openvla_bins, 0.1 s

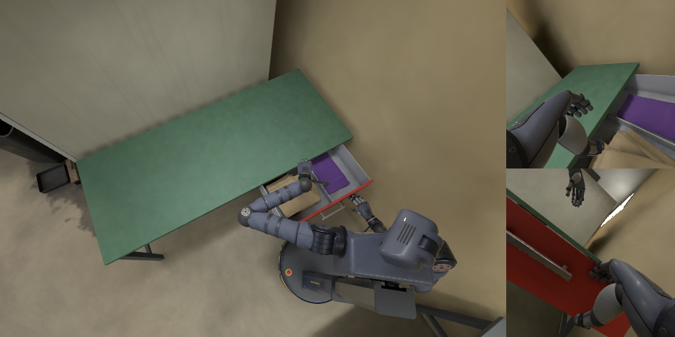R 632 223 1486, -35 -30 89, -33 -84 -42, 79, tips 15 0 124, 21 93 125, 4 94 126, -13 94 122, -28 94 108. L 311 16 1313, 21 19 96, -8 98 -18, 61, tips 15 -9 124, 21 -85 125, 4 -85 125, -13 -85 121, -27 -88 109. Base. Camera 2183, 1 -38 -92

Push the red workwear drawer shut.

125 122 130 128 128 128 222 128 128 128 128 129 128 128 128 128 128 128 128 128 129 127 128 128 128 128 128 128 164 128 128 128 128 128 128 128 128 128 128 128 128 128 128 128 128 128 128
